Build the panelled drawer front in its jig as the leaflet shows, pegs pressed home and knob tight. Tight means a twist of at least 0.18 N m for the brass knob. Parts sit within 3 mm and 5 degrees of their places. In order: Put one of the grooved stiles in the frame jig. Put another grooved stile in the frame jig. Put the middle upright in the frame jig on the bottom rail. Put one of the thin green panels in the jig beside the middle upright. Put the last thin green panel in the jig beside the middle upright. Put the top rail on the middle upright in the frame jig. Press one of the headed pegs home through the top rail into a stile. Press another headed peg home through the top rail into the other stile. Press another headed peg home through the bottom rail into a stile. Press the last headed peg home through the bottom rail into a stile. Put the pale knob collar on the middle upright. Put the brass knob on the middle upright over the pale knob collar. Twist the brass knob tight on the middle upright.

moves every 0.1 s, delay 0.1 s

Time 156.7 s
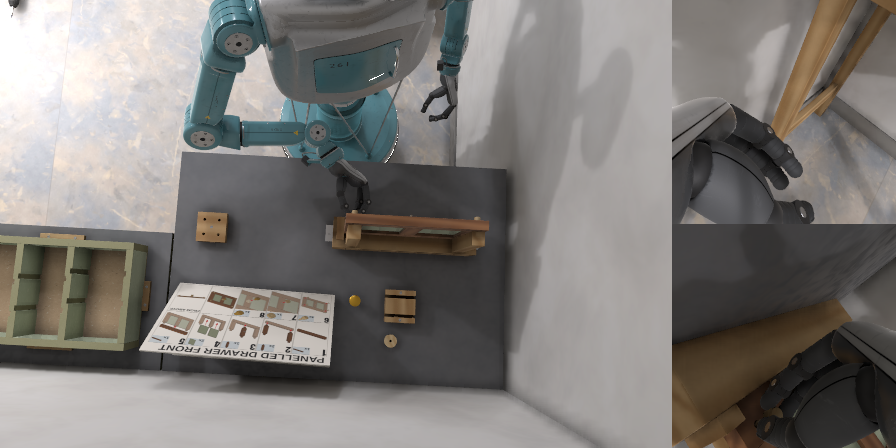C582 R510845301501501400594535501005t516535624i524555625m506557625e418816350 L572906390435560453426465557020t515471624i523436625m506436625e579809463

R499500494
R499500494
R499499493
R500499492
R500500492
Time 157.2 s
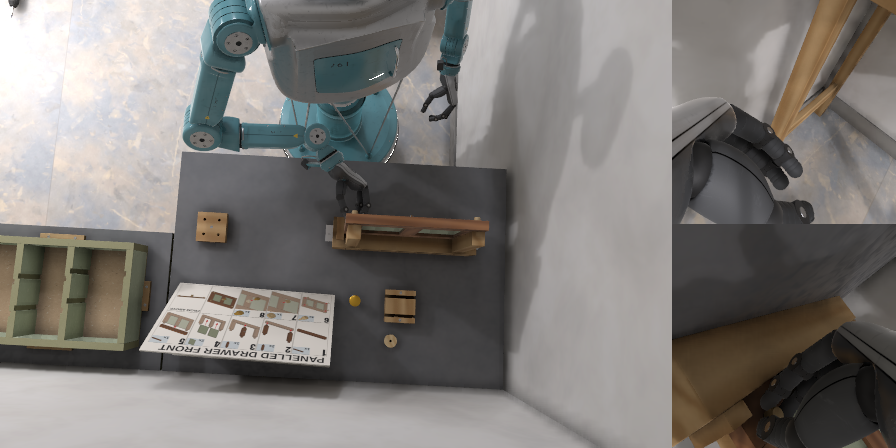C582 R510845299501501400594534501005t516535624i524554625m506557624e418815349 L572906390435560453426465557020t515471624i523436625m506436625e579809463

R499500493
R499500493
hold
R500500499500500500500
R499500499
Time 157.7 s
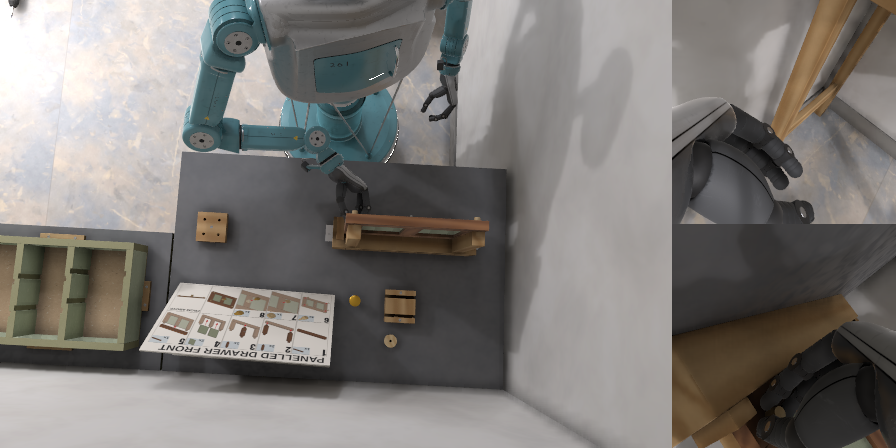C582 R510845298501501400594534502005t516535624i524554625m506557624e418815349 L572906390435560453426465557020t515471624i523436625m506436625e579809463

R499500499
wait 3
Rt500507498i499497499m500497499
Rt500503500i500499500m500499500
Rt500499500i500501500m500501500
Rt500499500i500501500m500501500
Rt500498500i500502500m500502500
Rt500497500i500502500m500502500
hold
Rt500497500m500501500
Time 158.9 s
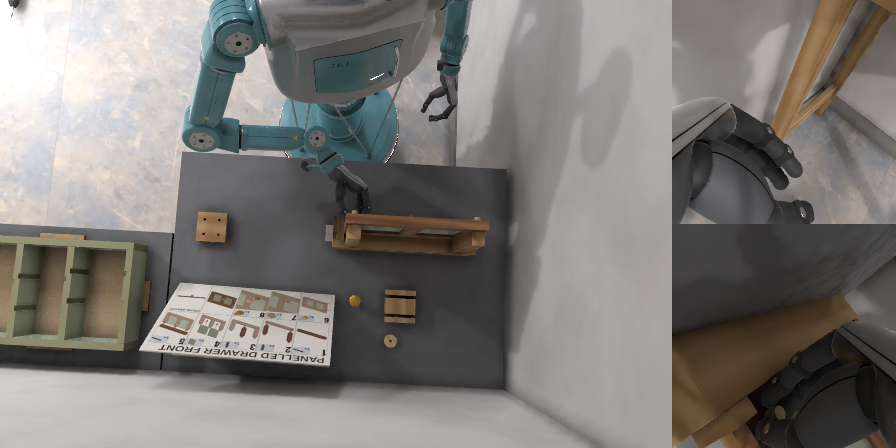C582 R510845298501501400594534502010t516534624i524557625m506560625e418815349 L572906390435560453426465557020t515471624i523436625m506436625e579809463

R500500500t500497500
R500500506
R501500514t499499501i500498500m500499500
R502500514t499503501i500495500m500496500
R502499509t499504500i500495500
Rt500506500i499494500m500496500
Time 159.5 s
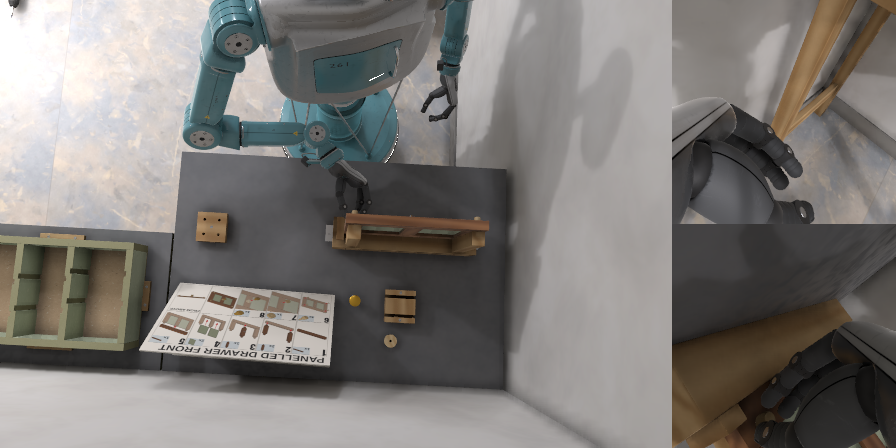C582 R510845303501501400594534502007t515534624i524554626m506557625e418816351 L572906390435560453426465557020t515471624i523436625m506436625e579809463

R500500500t500505500m500496500
R500500498t500505500m501496500
R500500496t500505500m500496500
R500500495t500505500m500497500
R499500494t501507498i499497499m500497499
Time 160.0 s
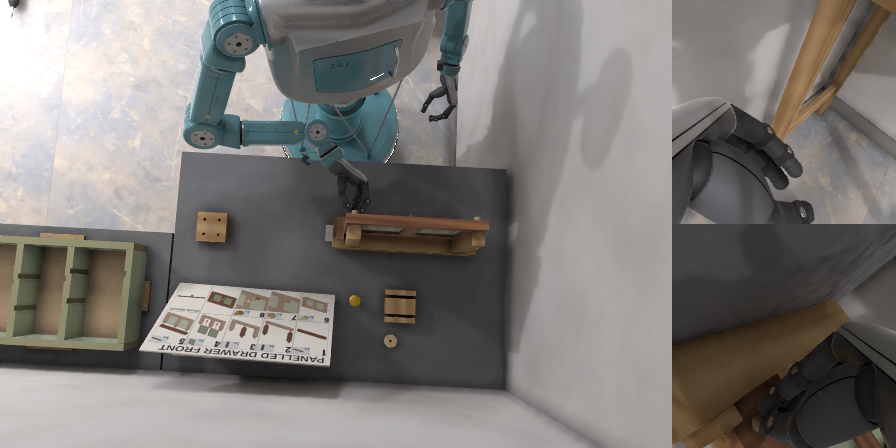C582 R511845302501501400594534502000t515540625i524550626m506552625e418816351 L572906390435560453426465557020t515471624i523436625m506436625e579809463

R499500492t502518492i498491496m499492496
R499500490499501500500t503526487i496487494m499488494
R499500489t504529485i495483492m499487493
R499499488t503523489i496486493m499491495
Rt503518492i498487495m499494497
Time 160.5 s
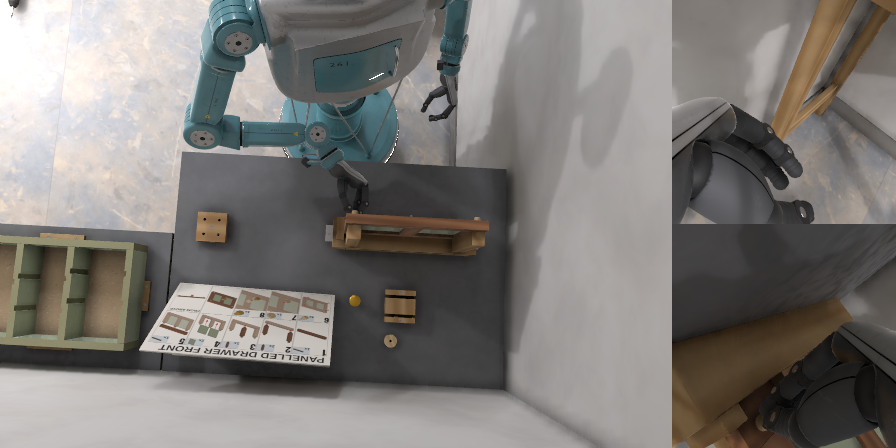C582 R510845300501500400594534501000t515544623i523549625m506548623e418816350 L572906390435560453426465557020t515471624i523436625m506436625e579809463

Rt502513495i497492496m500497498
R500500497t501508497i497495498m499499499
R500500502t500504498i498495498m500500501
R501500507t500501500i499499500m500503501
R501499512t500493500i501507500m500509501
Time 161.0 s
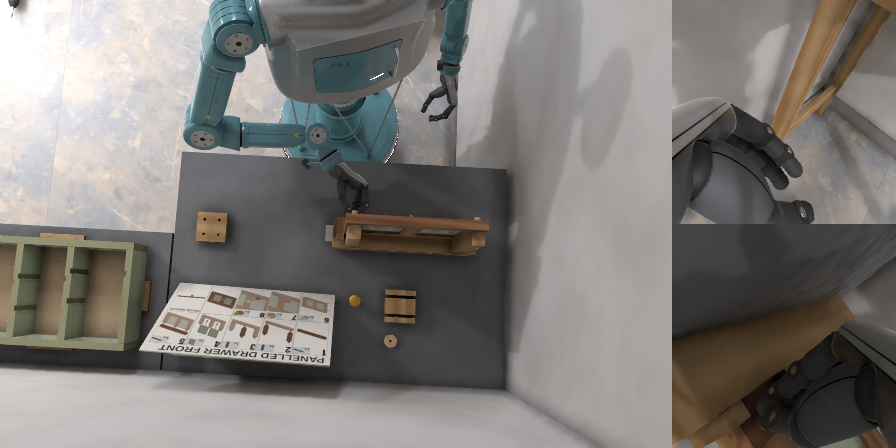C582 R510845301501500400594534501000t515542624i524549625m507550624e418816351 L572906390435560453426465557020t515471624i523436625m506436625e579809463

R500499510t500488501i501513501m501513501
R500500504t500488501i500514500m500512501
hold
hold
R499500509
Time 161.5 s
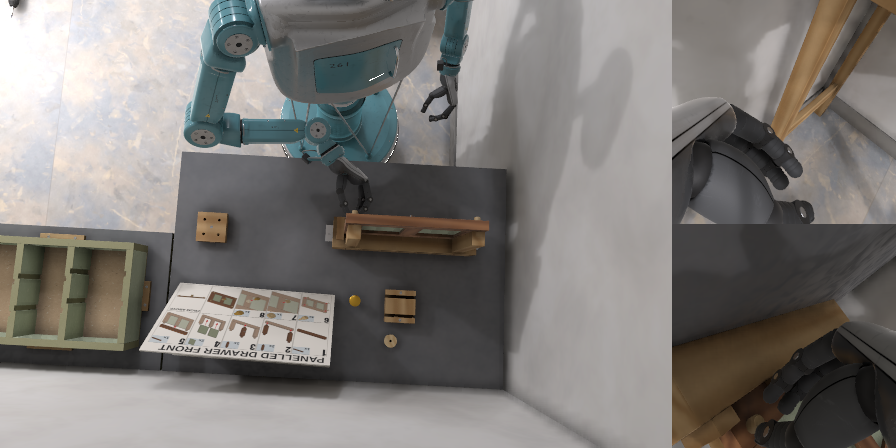C582 R510845303501500400594534501018t515530625i524563625m507564625e418817352 L572906390435560453426465557020t515471624i523436625m506436625e579809463

R497498516501500499500
R486490510505500495500e482491501
R473482497509500492500
R462476486511499489500
R456472481513499487500
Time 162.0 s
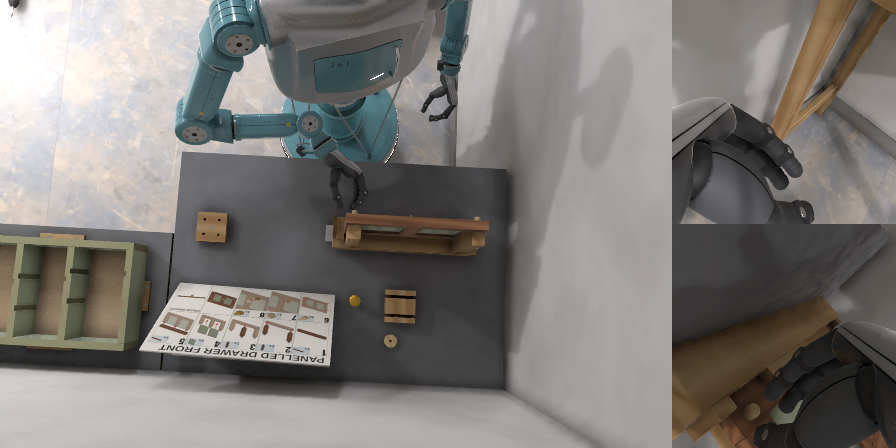C582 R503840306502509400596526504020t515529625i524564625m507565625e406809352 L572906390435560453426465557020t515471624i523436625m506436625e579809463

R454469478514500486500
R457467475516501486500
R464465468518502485500
R472464462520504484500
R484464458522507484500
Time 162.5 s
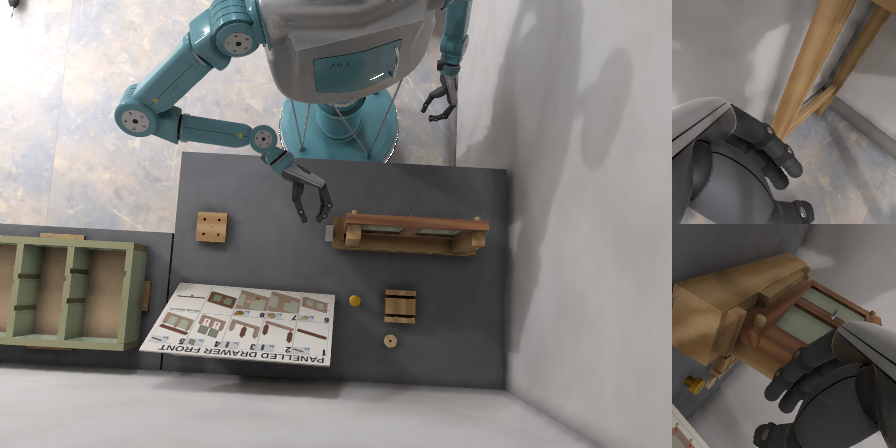C582 R481824292506537407600499506020t515529625i524564625m507565625e385782350 L572906390435560453426465557020t515471624i523436625m506436625e579809463

R496464455523510485500
R507466452523511487500
R515468451523512487500e521488463
R518470451523513488500
R519471451523514489500
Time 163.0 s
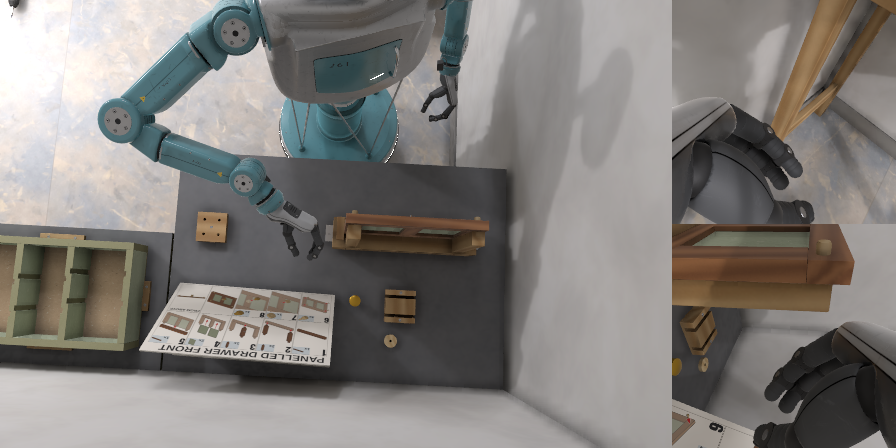C582 R483806266504573432594474478020t515529625i524564625m507565625e393773334 L572906390435560453426465557020t515471624i523436625m506436625e579809463

R518473452522516490500
R516476452521518491500
R514479453519520492500
R511482454518522494500
R508486456517524496500
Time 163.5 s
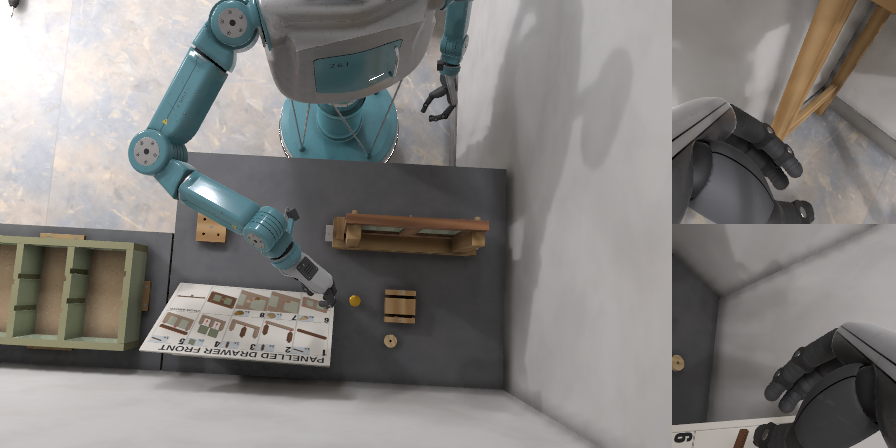C582 R491795244500591460579475444020t515529625i524564625m507565625e415768316 L572906390435560453426465557020t515471624i523436625m506436625e579809463

R506489458515524498500
R504492463513522499500
R503493468511519499500
R502495475508515499500
R501497483505511499500
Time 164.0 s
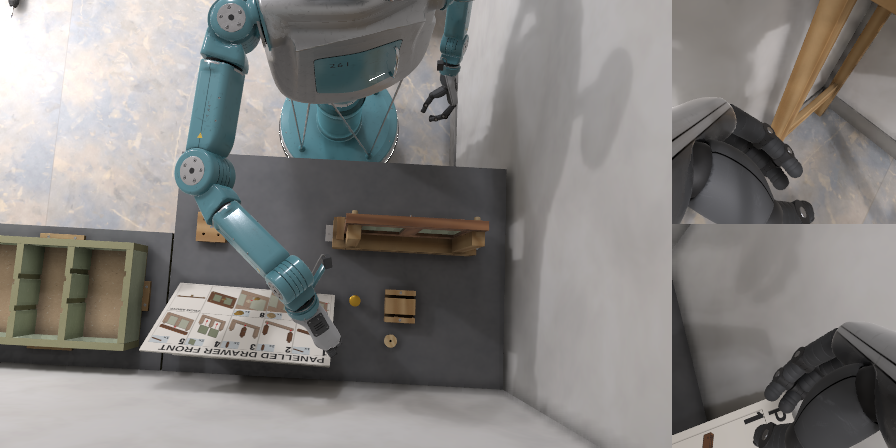C582 R494789225494599488549492413020t515529625i524564625m507565625e441759307 L572906390435560453426465557020t515471624i523436625m506436625e579809463

R499500492502506500500
R499501497
hold
hold
B500500501
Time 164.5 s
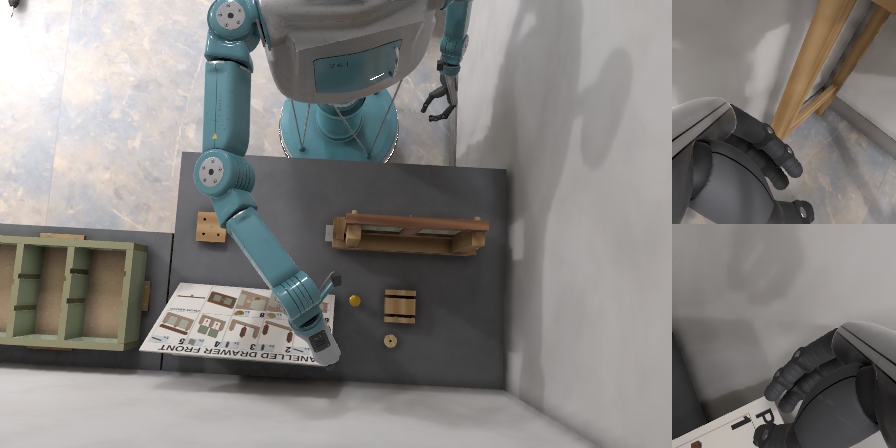C582 R494789223493599490544494410020t515529625i524564625m507565625e445757307 L572906390435560453426465557020t515471624i523436625m506436625e579809463

B500500511
B500500528
B500500545
B500500555
B500500556
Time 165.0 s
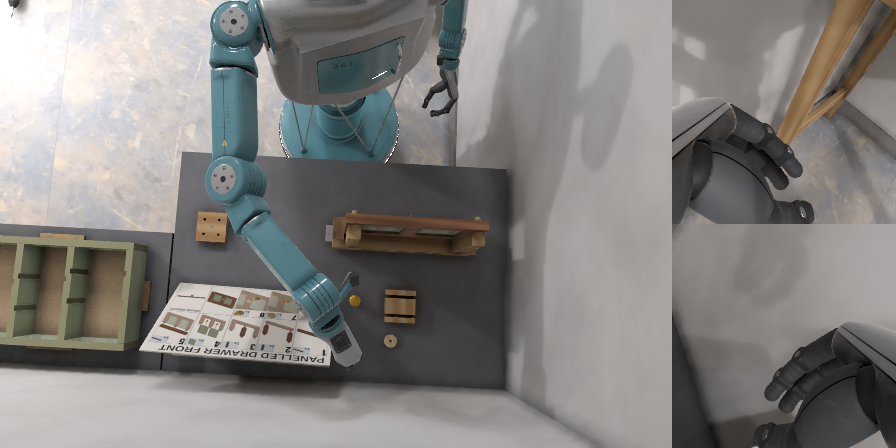C582 R512789223494599489553494415020t515529625i524564625m507565625e458758301 L573906397440560447421465550020t515471624i523436625m506436625e573809472

B500500547
B500500532
hold
hold
hold
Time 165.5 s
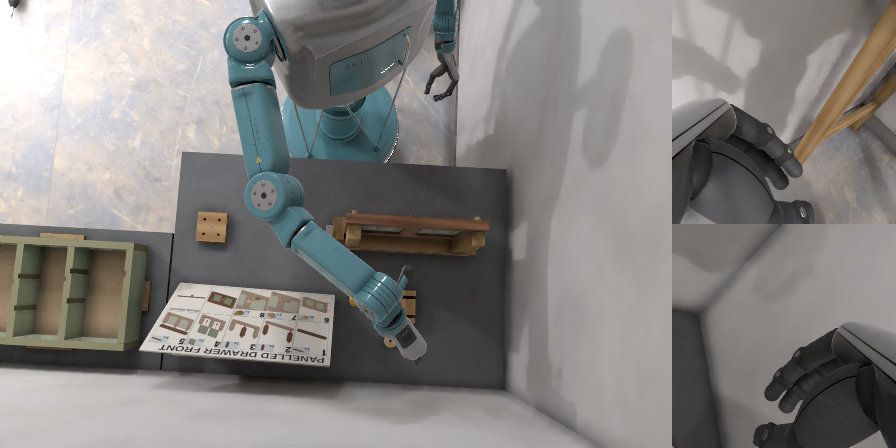C582 R535789226495599488562494422020t515529625i524564625m507565625e469758297 L575906406447560440415465540020t515471624i523436625m506436625e566809479

hold
hold
R500501500 L500501500
R500506500e502510499 L500505500e503504500
R500514499e503523498 L499512501e506510499
